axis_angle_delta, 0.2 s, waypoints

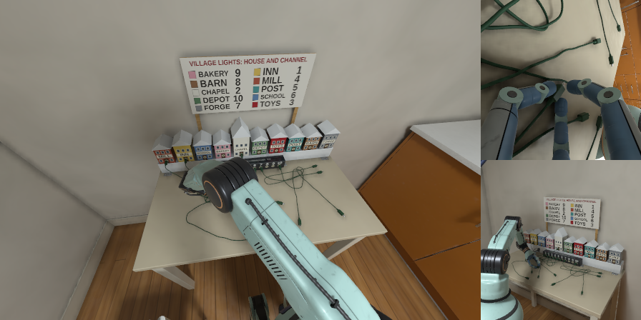R 447 146 819, -13 -80 -58, -87 -19 46, 18, tips 0 -16 146, 15 9 147, -15 9 147. Base. Camera 54 198 1503, 69 -10 -71, -14 -99 0

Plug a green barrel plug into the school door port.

position: -0.1 0.0 -0.1; rotation: 0.05 1.00 0.03 0.3; gripper: 0.0; thumb: 0.0 1.0 -0.4; index: -1.5 -0.8 -0.7; middle: 1.5 -0.9 -0.8
base: 0.0 0.0 0.0
